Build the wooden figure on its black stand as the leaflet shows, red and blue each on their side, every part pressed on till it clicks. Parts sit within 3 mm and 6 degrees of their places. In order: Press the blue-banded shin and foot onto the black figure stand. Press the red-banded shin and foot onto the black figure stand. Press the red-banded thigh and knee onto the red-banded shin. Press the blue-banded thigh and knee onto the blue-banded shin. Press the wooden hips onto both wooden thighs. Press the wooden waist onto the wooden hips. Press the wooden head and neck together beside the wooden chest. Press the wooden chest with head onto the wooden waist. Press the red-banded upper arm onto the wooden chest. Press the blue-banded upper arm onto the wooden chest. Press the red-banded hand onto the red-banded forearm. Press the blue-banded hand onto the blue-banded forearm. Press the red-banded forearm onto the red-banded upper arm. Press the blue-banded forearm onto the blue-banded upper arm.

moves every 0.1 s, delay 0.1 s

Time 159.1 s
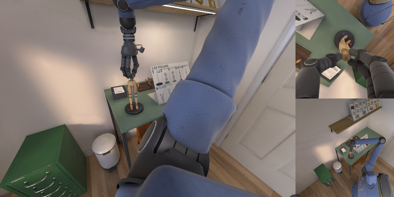C533 R476550397499600498453498412016t500481676i515519678m485519678e580456353 E428532

R500502499t500519492i500483493m500484494
R500505499t500525488i500477490m500479491
R500506499t500526488m500478491
R500507499
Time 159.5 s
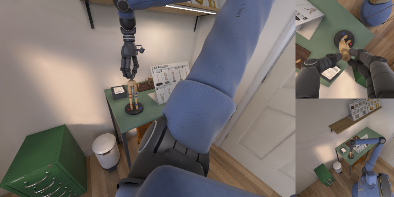C532 R476551398499600498453498412015t500481676i515518677m485518677e580457354 E428532

R500509499t500526488
Rt500527486i500478491
R500509500
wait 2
R500505499
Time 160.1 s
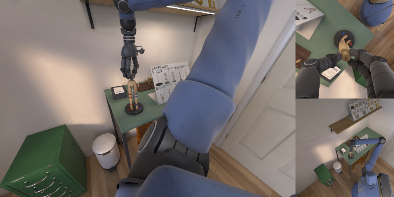C532 R476551398499600498453497412014t500482675i515519677m485518677e580458355 E428532

R500501499
R500498499
R500496499
R500496499
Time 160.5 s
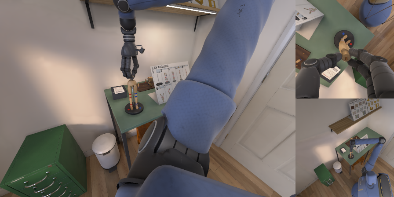C533 R476550397499600497453497412014t500482675i515519677m485519677e580457354 E428532

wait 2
R500498499t500514495i500489496m500488496
R500500499t500499500i500500501m500499500
Rt500498500i500502500m500501500
Rt500497500i500503500m500503500
Rt500497500i500504500m500504500
R500499499t500492500i500508500m500509500
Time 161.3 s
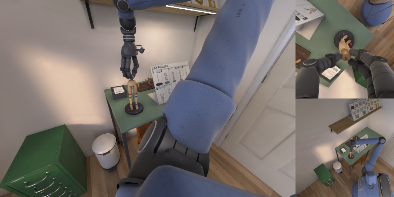C533 R476551397499600498453498412019t500479675i515521678m485521678e580457354 E428532

R500494499t500491501i500509500m500510500
R500489500m500507500
R497484505501501500500t500496501i500503500m500503500
R494482511501502500500
